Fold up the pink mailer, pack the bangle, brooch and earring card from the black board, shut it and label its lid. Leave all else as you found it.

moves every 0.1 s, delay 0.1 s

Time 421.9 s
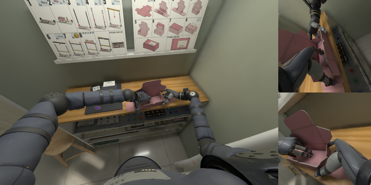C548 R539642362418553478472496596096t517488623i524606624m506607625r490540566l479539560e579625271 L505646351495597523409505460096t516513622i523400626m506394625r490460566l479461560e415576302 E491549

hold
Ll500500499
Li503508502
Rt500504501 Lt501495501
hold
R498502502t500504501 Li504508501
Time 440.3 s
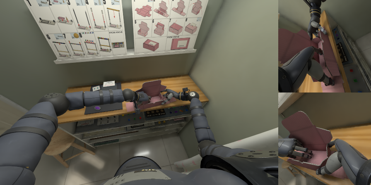C548 R538642361418553479475499597090t515495624i523604625m506597626r490543556l478542551e579625269 L504646351494597522409504459096t515512622i524399626m506394625r490460566l478461560e414576302 E491549

L501484496499495501500i502509502
Rt505535499 L502479494500488499500t501496501i500503500
Rt501535500 L501479492500484498500t500502501i498490498
L501479493500483497500t500504500i498487497
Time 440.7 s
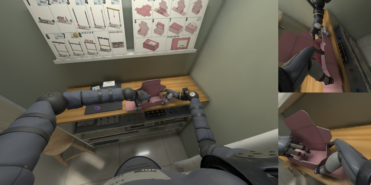C548 R538642361418553479475499597090t520496624i523605625m506596626r490543556l478542551e579625269 L504638348492598520416505446094t515509623i526406627m506394625r490460566l478461560e412575301 E491549

R499504499t500534500 L502480495501483496500i498489497
L502482496502483495500t501502500
Rt499534500 L504484498503483495500e504505500
L505486501504484495500i500496499
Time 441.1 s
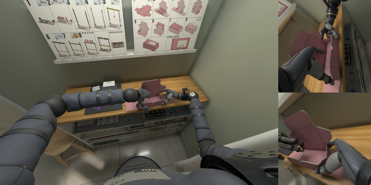C548 R538642361418553480475499597090t518495624i523605625m506596626r490543556l478542551e579625269 L505630346494598521433512427096t515513623i524399626m506394625r490460566l478461560e413578301 E491549

L506486503504484494500
L506487503504484494500
L504489508504487495500
Rt499534500i500486504 L502493515503490496500
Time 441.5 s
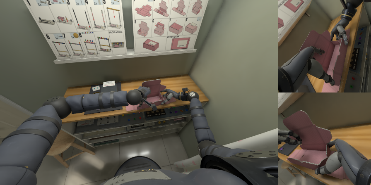C548 R538642361417553480476499597090t517495624i523605625m506596626r490543556l478542551e579625269 L508624348497596526453522415096t515513623i524395625m506394625r490460566l478461560e417582301 E491549

L497498524502494498500
L493501528501498499500m500499500
L495498505500499499500m499497499e496496500
Rt496534500i500486504m500487500 L496494476498499498500m498494499e490499497
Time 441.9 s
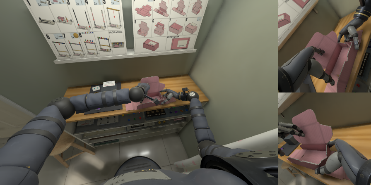C548 R538642361417553480476499597090t519495624i524605624m506596626r490543556l478542551e579625269 L507623356498596527458524413096t515513623i524395625m508398626r490460566l478461560e418581301 E491549

L485493465494498494500e476503490
L469495469489496490500e460504482
R500502496 L459496474487496488500m500500501e451502475
R502501492499498499500 L459498474487496487500m500501500e452501471
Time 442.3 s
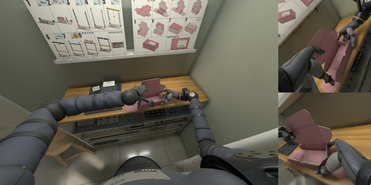C548 R538642360417553480476499597090t514496624i524605625m507597626r490543556l478542551e579626268 L496620341510598515465518408096t515513623i524395625m506392625r490460566l478461560e403583294 E491549

R505501488 L469500476488494487500
R507501486499498500500 L481504479490493487500m500501500
R508501485499498500500t502534500i499486504m499486499 L490507482493491487500
R507501486500498500500 L494509484494489487500
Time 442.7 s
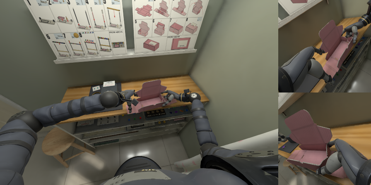C548 R540642355418553477473500596090t513496624i524604625m507597626r490543556l478542551e582626264 L487621332527596504476510403096t515513623i524395625m506393625r490460566l478461560e390586282 E491549

R505501488500498500500 L495511485494489487500
R504502490 L496511485495489487500
R503504493t503534500 L497512485495489487500
R501506497 L497512487495489487500
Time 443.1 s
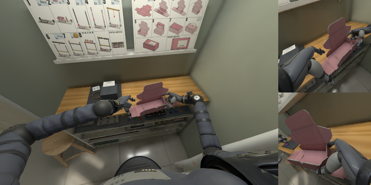C548 R542642350418553476471499596090t514496624i524605625m507597626r490543556l478542551e583626261 L486626324547588502496504400096t515513623i524395625m506393625r490460566l478461560e386594272 E491549

R500507499499499499500 L500512490497489487500
R500509499499499499500 L501511494500488487500
R500509499 L503511499502487488500e505522478
L505512502503486489500e510523480
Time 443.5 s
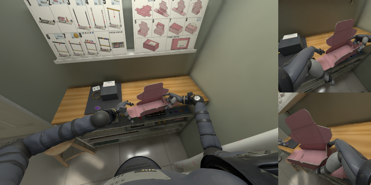C548 R542643351419553476471498596090t517496624i526605625m508597626r490543556l478542551e583626262 L487630322562578511515502401096t515513623i524395625m506393625r490460566l478461560e386603262 E491549

L506512504504486489500
L506512504504486489500
L506513503503486489500
L507513502503486489500
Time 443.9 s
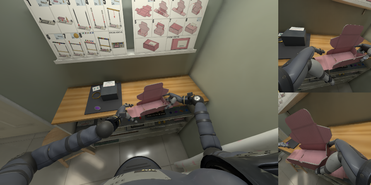C548 R542643351419553476471498596090t517495624i526605625m508597626r490543556l478542551e583626262 L489634324569567527533503406096t515513623i524395625m506393625r490460566l478461560e393614252 E491549

L507513503504486489500
L507513502504486489500e524522476
L505509501502491493500
hold
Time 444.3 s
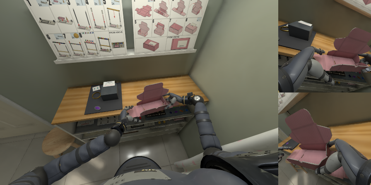C548 R542643351419553476471498596090t517496624i526605625m508597626r490543556l478542551e583626262 L492639325572553544552500415096t515513623i524395625m506393625r490460566l478461560e401623243 E491549

hold
L500501502500500500500
Rt498534500i497485504
L501501502
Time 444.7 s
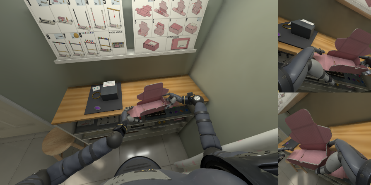C548 R542643351419553476470498596090t517495624i526605625m508597626r490543556l478542551e583626262 L492639325572553545553500415096t515513623i524395625m506393625r490460566l478461560e402623242 E491549

L508504509500498500500
L514507518500497500500
L509506524500497500500
L498503526500497500500
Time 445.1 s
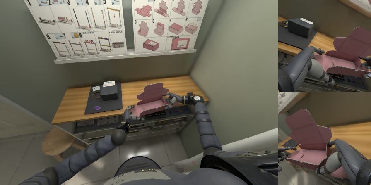C548 R542643351419553476470498596090t517496624i525604625m508597626r490543556l478542551e583626262 L496641331571553547556500417096t515513623i524395625m506393625r490460566l478461560e408625246 E491549

L492501526e501496515
L492500526500498500500e500495517
L496500523
L502500519t500498501
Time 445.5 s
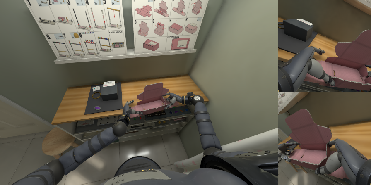C548 R542643351419553476471498596090t517496624i525604625m508597626r490543556l478542551e583626262 L493641342569552549558500418096t514515622i524395625m506393625r490460566l478461560e409624252 E491549

L507500515
L512500510t501495502
L517500506t502494502
L521501504499501500500t504494502
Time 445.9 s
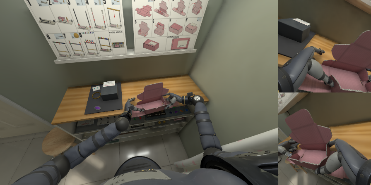C548 R543643351419553476471498596090t516496624i525605625m508597626r490543556l478542551e583626262 L497641346570552549558500418096t510515621i524395625m506393625r490460566l478461560e413624256 E491549

L527503502499502500500t507493503e519503510
R497510498t501534500i499484504m499487500 L530503502500501500500t512492504e521503509
R495510497 L526502503t518491505
L518503501501498500500t523490506
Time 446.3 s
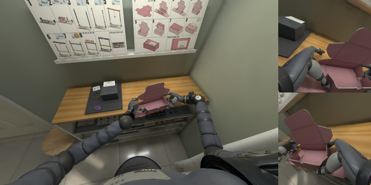C548 R545642352419553475470499596090t513496624i525605625m507597626r490543556l478542551e585625263 L503641346572554544553500415096t498516619i524395625m506393625r490460566l478461560e416624260 E491549

L497503498501501499500t526490506
L477503495501504499500t529490506
L471499493501508499500t526493503e460485492
R493509496 L474498488501513499500t513497501e457477498
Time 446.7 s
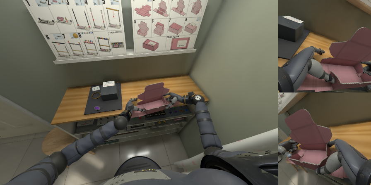C548 R543643351419553476470499596090t517496624i526605625m508597626r490543556l478542551e583626262 L495641343576553537544500410096t526506625i524395625m506393625r490460566l478461560e404619257 E491549

L480499489500517500500t494505499e460473502
L488500492500518500500t487507498e467471508
L502501500500517500500t487506498
L514504505500515500500
